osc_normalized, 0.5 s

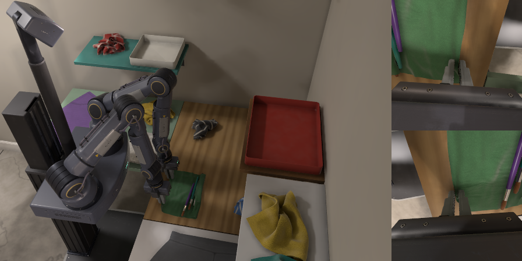R 342 -4 767, 12 -1 -99, 99 -6 12, 8. L 350 140 768, 13 -1 -99, -99 6 -13, 9. Base. Camera 681 -927 2154, -13 70 -70, 99 16 -2

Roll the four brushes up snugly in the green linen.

[-0.004, -0.002, 0.001, 0.004, 0.097, -0.001, 0.77, -0.004, -0.001, -0.008, 0.003, 0.097, 0.001, 0.77, 0.000, 0.000, 0.000]
